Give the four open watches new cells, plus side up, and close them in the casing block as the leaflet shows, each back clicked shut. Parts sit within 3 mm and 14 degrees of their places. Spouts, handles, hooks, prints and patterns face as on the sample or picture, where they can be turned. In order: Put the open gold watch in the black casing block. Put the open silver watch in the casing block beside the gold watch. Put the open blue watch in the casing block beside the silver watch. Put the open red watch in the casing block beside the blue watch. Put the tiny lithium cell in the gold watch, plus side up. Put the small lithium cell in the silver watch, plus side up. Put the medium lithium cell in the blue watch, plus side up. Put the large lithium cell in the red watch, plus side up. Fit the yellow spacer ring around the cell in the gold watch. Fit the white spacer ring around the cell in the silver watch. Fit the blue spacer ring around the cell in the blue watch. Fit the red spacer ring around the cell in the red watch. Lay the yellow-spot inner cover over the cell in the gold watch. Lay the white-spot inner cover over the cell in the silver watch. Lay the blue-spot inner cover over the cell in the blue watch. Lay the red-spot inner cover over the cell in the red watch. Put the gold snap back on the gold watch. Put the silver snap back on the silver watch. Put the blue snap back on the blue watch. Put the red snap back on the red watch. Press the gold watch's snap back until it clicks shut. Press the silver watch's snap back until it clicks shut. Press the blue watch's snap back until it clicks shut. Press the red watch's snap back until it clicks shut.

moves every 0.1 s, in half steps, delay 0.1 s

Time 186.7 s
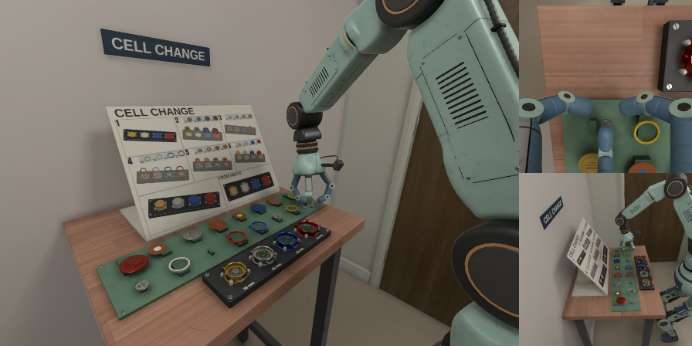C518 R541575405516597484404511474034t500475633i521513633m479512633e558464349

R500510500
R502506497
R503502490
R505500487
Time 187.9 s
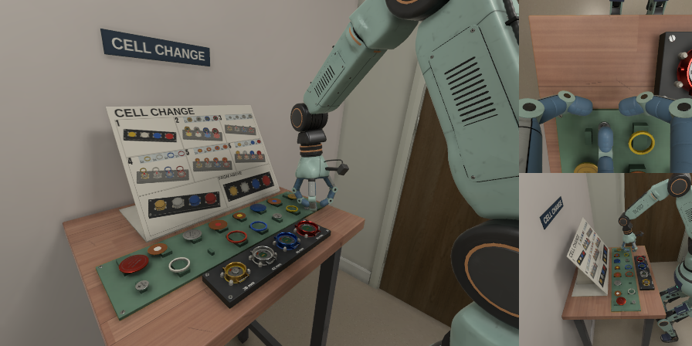C518 R541575402512598487404509475034t500475633i522513633m478513633e560461345

R485498517518500517500m501500500
R492500509510500511500
R498500503
hold
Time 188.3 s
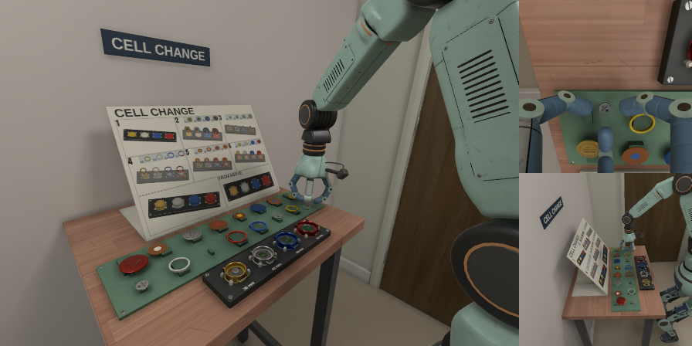C518 R538575406500600500403500475034t500475633i522513633m478513633e562459341

hold
R499506502t500505500i496497500m504497500
R497512505
R497514505i496497500m504497500
R498516503t500499500i499500500m501500500
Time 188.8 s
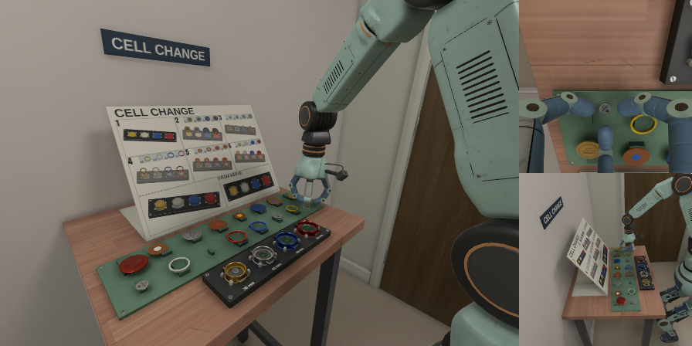C518 R538576406500600500403500475027t500479633i519511633m481511633e561459342

R499514502t500503498i495497497m505497497
R500510500t500502500i498499500m502499500
Rt500503498i495497497m505497497
Rt500499501i501501501m499501501
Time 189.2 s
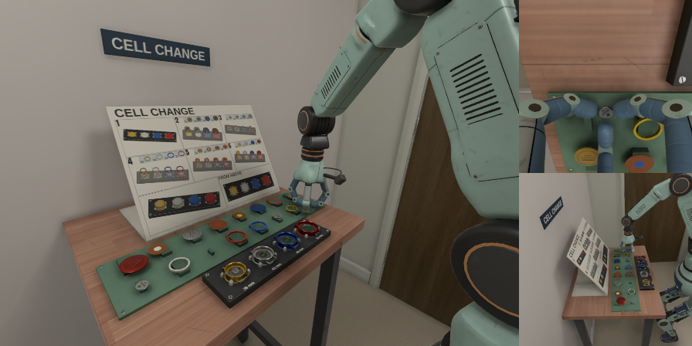C518 R537579407500600500403500475020t500481632i515509631m485509631e560460344

Rt500503499i496498498m504498498
Rt500500501i502501502m498501502
Rt500504501i498499502m503498502
Rt500504501i498499502
Rt500504500i496498500m504498500
